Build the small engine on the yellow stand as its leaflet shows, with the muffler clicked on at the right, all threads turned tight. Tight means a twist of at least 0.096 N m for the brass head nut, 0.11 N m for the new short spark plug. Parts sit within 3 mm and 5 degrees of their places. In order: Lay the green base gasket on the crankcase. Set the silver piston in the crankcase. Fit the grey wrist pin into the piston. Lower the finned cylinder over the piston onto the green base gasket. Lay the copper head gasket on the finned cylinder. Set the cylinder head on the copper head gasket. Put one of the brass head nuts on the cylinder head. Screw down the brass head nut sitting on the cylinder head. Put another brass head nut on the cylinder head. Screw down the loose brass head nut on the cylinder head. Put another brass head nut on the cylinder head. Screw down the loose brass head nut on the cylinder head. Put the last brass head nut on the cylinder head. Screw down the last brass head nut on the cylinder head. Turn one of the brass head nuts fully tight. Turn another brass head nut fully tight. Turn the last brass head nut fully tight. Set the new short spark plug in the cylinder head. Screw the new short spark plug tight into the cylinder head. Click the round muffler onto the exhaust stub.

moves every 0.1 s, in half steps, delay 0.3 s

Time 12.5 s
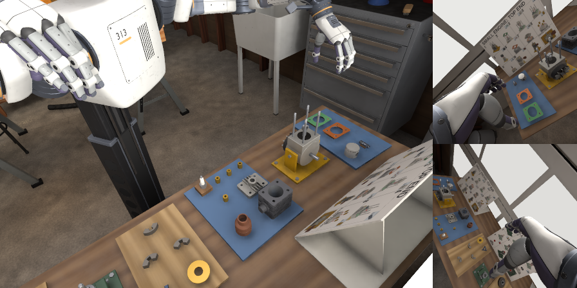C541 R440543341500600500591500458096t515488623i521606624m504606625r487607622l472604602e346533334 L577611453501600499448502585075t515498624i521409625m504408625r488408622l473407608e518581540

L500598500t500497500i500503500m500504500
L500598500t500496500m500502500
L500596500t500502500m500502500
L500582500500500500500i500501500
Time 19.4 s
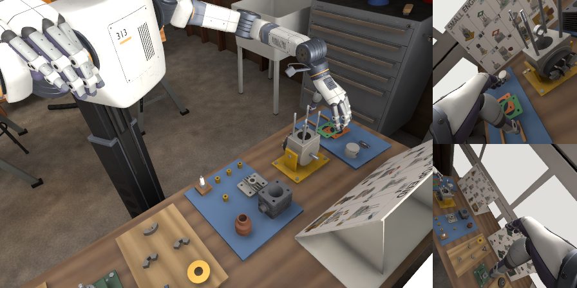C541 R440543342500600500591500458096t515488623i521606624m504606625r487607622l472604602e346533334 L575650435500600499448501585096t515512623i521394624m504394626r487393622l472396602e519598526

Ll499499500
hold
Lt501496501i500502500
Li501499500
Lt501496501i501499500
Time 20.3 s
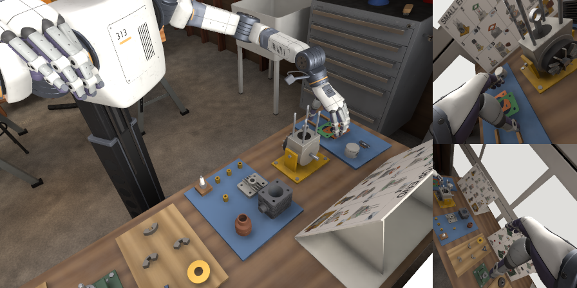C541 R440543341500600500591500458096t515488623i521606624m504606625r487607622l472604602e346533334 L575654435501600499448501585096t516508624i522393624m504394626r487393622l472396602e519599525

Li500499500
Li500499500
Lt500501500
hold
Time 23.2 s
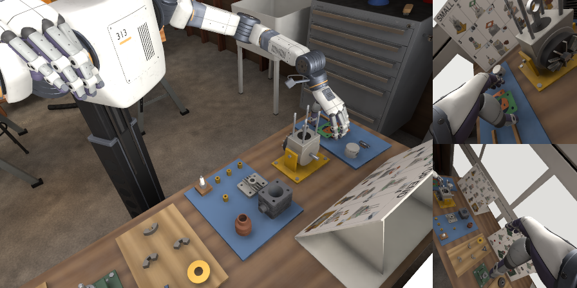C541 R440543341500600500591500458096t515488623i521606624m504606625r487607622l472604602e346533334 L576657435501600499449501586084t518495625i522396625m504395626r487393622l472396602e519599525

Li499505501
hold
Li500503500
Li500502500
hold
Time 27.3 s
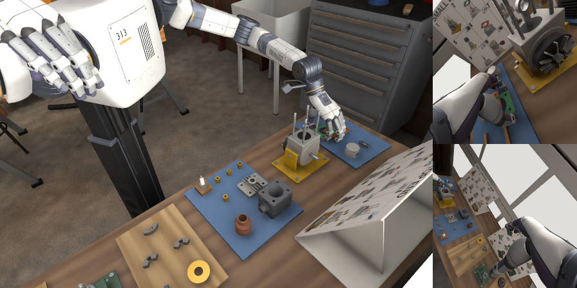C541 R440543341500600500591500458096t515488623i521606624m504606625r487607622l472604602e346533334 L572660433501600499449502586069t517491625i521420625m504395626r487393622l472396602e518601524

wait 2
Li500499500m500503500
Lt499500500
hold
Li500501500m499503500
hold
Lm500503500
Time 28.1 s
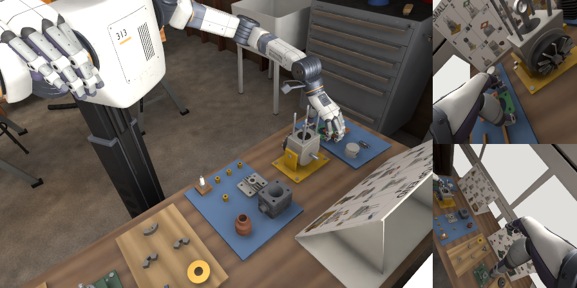C541 R440543341500600500591500458096t515488623i521606624m504606625r487607622l472604602e346533334 L572660433501600499449502586068t517491625i521419625m504397625r487393622l472396602e518601524

Lm500503500
Lm500503500
Lm500503500
Lm500503500
Lm500503500
Lm500503500
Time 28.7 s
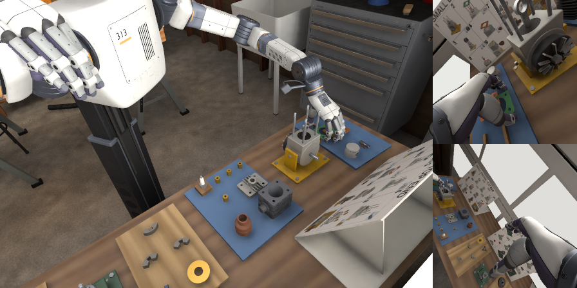C541 R440543341500600500591500458096t515488623i521606624m504606625r487607622l472604602e346533334 L572660433501600499449502586065t516491625i521419625m504404625r487393622l472396602e518601524

Lm500503500
Lm500503500
Lm500503500
Lm500503500
Lm500503500
Lm500503500
Lm500503500
Lm500503500
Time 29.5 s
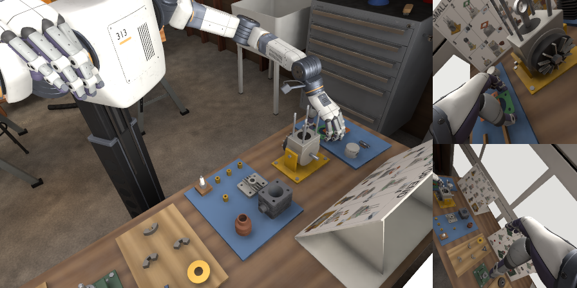C541 R440543341500600500591500458096t515488623i521606624m504606625r487607622l472604602e346533334 L572660433501600499449502586061t516491625i521419625m504411625r487393622l472396602e518601524

Lm500503500
Lm500503500
Lm500503500
hold
Lm500503500
hold
Lm500502500
hold
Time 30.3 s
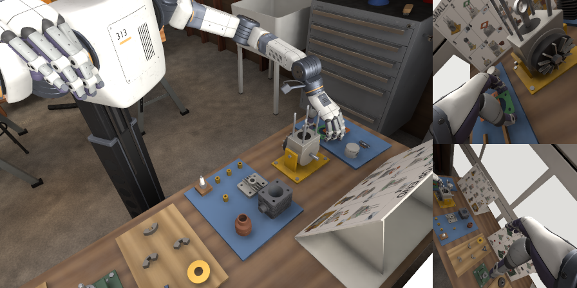C541 R440543341500600500591500458096t515488623i521606624m504606625r487607622l472604602e346533334 L572660433501600499449502586058t516492625i521419625m504418626r487393622l472396602e518601524

hold
Lt499500500
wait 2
Lt500501500
hold
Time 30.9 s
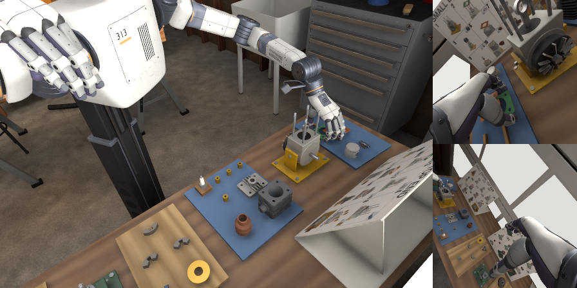C541 R440543341500600500591500458096t515488623i521606624m504606625r487607622l472604602e346533334 L572660433501600499449502586058t516492625i521420625m504419626r487393622l472396602e518601524

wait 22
Lt501497500i500501500m500502500
hold
Lt501497500
Lt501497500m500502499
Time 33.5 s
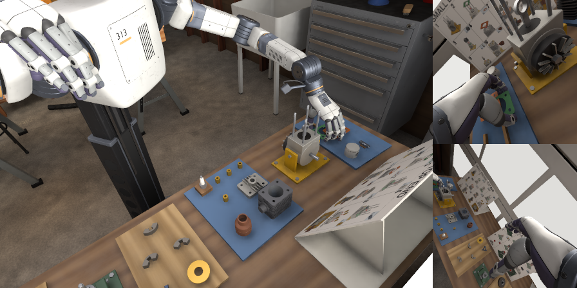C541 R440543341500600500591500458096t515488623i521606624m504606625r487607622l472604602e346533334 L572660433501600499449502586058t516492625i521420625m504419626r487393622l472396602e518601524

hold
Li500501500m501502500
Li500502500m501502500
hold
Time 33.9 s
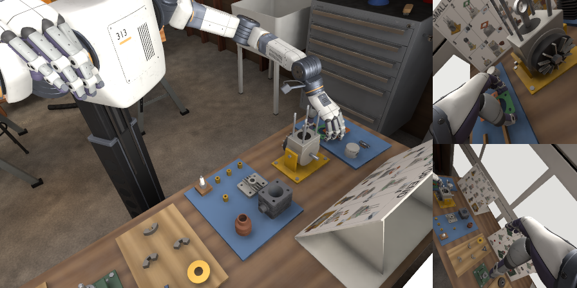C541 R440543341500600500591500458096t515488623i521606624m504606625r487607622l472604602e346533334 L572660433501600499449502586056t517491625i521420625m504420625r487393622l472396602e518601524

Li500502500
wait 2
L500488500
L500476500
L500468500
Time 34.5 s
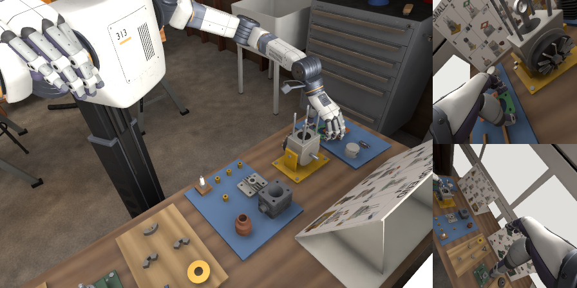C541 R440543341500600500591500458096t515488623i521606624m504606625r487607622l472604602e346533334 L572660433501600499449502586056t517491625i521421626m505421625r487393622l472396602e518601524

L498472500
L500482500
hold
hold
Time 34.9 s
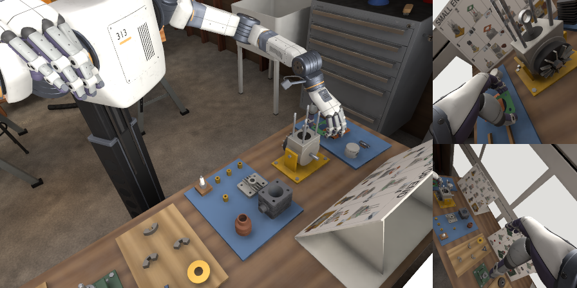C541 R440543341500600500591500458096t515488623i521606624m504606625r487607622l472604602e346533334 L572655433501600499448502586056t517491625i521421626m505421625r487393622l472396602e519599525

hold
L492470492
L484438484498498500500
L481410475
L477404473500498500500
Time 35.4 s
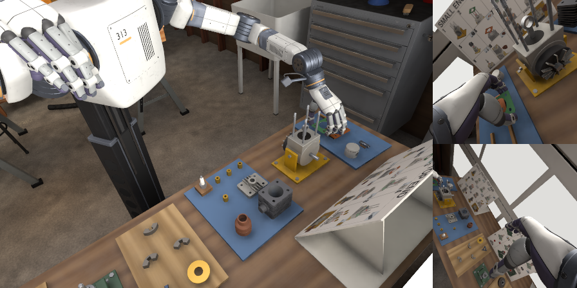C541 R440543341500600500591500458096t515488623i521606624m504606625r487607622l472604602e346533334 L572654433501600499448501586056t517491625i521421626m505421625r487393622l472396602e519598525

L477396471e520464489
L475394469500498500500e522460485
L473396467500496500500
L467404463
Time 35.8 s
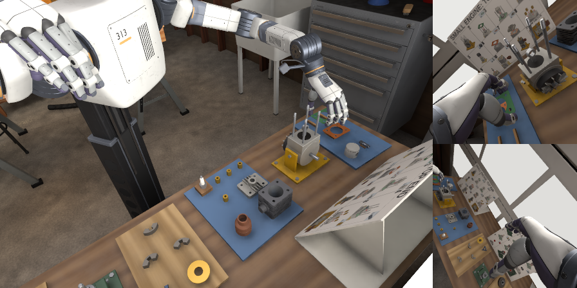C541 R440543342500600500591500458096t515488623i521606624m504606625r487607622l472604602e346533334 L568635428501600498447502585056t517491625i521421626m505421625r487393622l472396602e522593524

L455420449500496500500
L444440434500496500500
L434468422500496500500
L434490420500494500500
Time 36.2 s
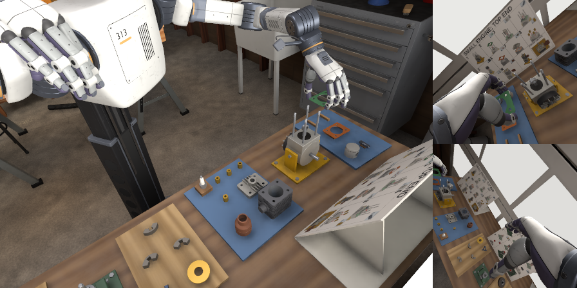C541 R440543342500600500591500458096t515488623i521606624m504606625r487607622l472604602e346533334 L562615420502600498446503584056t517491625i521421626m505421625r487393622l472396602e527586518

L448512437
L467524461
L484522484500498500500
hold
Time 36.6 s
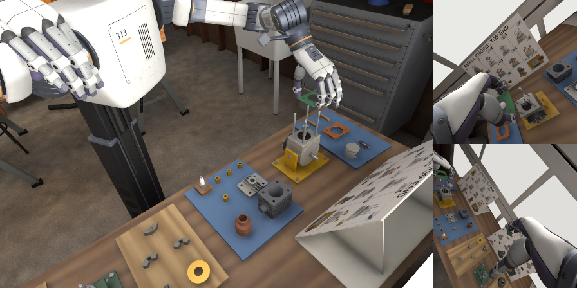C541 R440543341500600500591500458096t515488623i521606624m504606625r487607622l472604602e346533334 L549609405502600498442503582056t517491625i521421626m505421625r487393622l472396602e529586504

hold
hold
L498508500498500498500e500498508
L498518500
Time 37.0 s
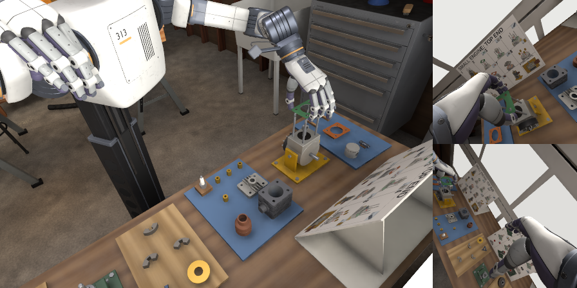C541 R440543342500600500591500458096t515488623i521606624m504606625r487607622l472604602e346533334 L546612402502600498441503581056t517491625i521421626m505421625r487393622l472396602e529588502

L500524502
L500528500500502500500
L500538500
L500548500
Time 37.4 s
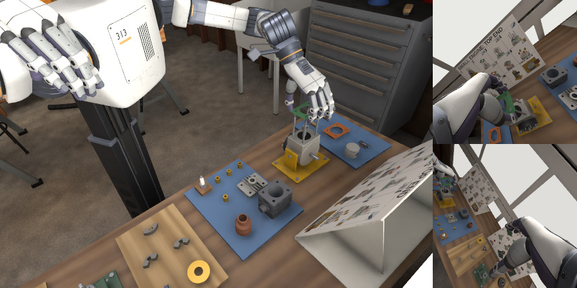C541 R440543341500600500591500458096t515488623i521606624m504606625r487607622l472604602e346533334 L546614402503600497441504581056t517491625i521421626m505421625r487393622l472396602e529589504

L500552500
L500546500
L500540500
L500532500
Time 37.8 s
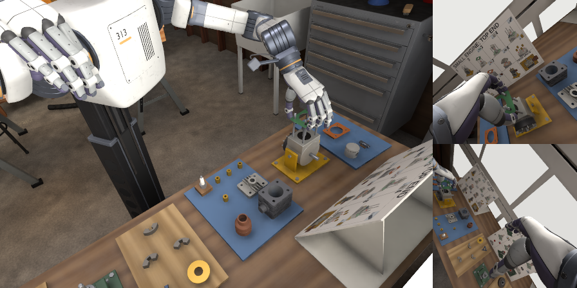C541 R440543341500600500591500458096t515488623i521606624m504606625r487607622l472604602e346533334 L546623402503600497442504582056t517491625i521421626m505421625r487393622l472396602e527593505

L500520500
hold
hold
hold
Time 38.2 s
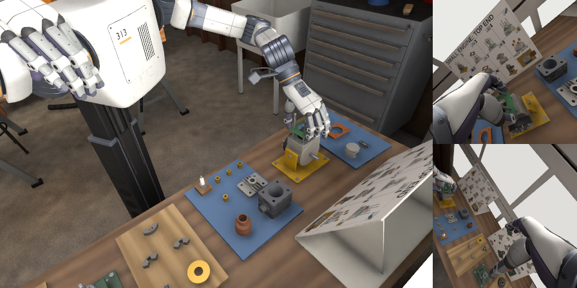C541 R440543342500600500591500458096t515488623i521606624m504606625r487607622l472604602e346533334 L546631402503600497442504581056t517491625i521421626m505421625r487393622l472396602e526596505

Lt500499500i500500499m499500500
Lt501500500i500501500m500501500
Lt500502500i500498500m500498500
Lt500504500i500496500m501496500
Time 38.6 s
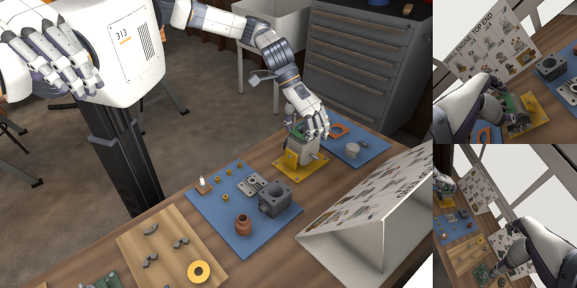C541 R440543341500600500591500458096t515488623i521606624m504606625r487607622l472604602e346533334 L546631402503600497442504581056t517492625i521421625m504421625r487393622l472396602e526596505

Lt499508500i500488500m500488500
Lt498505500
Lt498501500
Lr500502500l500501501
